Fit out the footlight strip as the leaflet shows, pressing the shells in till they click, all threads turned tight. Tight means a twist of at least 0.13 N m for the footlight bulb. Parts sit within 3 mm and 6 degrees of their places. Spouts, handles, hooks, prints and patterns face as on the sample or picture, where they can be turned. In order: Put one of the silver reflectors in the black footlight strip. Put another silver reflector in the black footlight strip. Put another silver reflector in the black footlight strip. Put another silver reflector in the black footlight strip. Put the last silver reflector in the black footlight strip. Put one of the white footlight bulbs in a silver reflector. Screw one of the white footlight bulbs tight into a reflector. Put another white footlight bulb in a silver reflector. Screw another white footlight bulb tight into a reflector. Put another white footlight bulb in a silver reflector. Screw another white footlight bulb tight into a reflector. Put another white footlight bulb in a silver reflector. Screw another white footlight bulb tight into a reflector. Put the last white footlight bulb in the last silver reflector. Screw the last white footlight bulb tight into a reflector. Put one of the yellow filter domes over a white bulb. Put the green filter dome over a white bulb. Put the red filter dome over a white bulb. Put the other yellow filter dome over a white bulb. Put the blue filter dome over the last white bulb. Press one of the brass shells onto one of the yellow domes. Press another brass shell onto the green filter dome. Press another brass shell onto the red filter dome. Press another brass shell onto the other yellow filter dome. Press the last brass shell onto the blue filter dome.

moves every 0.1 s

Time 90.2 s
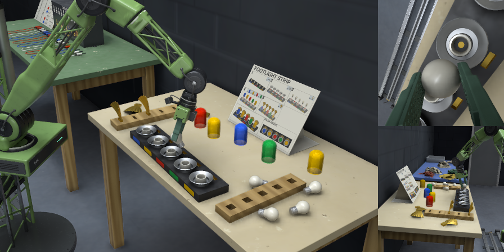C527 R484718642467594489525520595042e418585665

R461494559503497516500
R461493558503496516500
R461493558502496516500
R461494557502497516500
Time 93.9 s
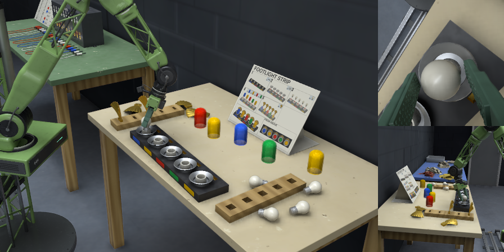C527 R452728694467594494512510599057e406575694

R504501501505501473500
R503500500504502479500
R503500500502502486500
R501499500501501493500
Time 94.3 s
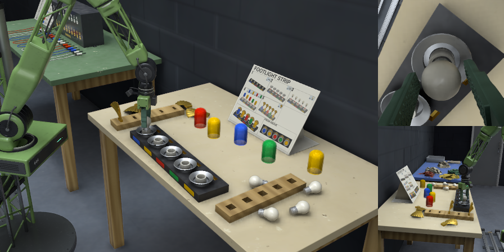C527 R453729694496600499516501599057e393567692

hold
hold
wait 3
R500501500
hold
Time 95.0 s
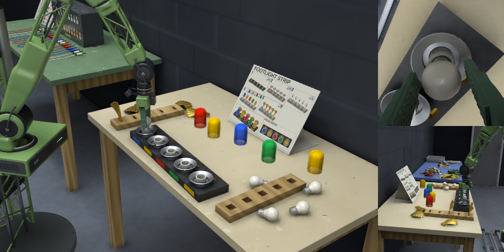C527 R453728694500600500517500599057e392567692

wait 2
R500500500500500500484
R500500500500503500500
R500500501500517500500
R500500501500532500500
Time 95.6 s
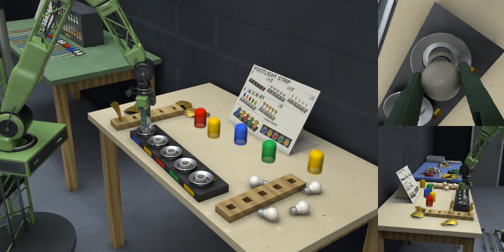C527 R453729694500600500522500598044e393567692

R500500500500539500500
R500500500500541500500
R500500500500541500500
R500500500500540500500
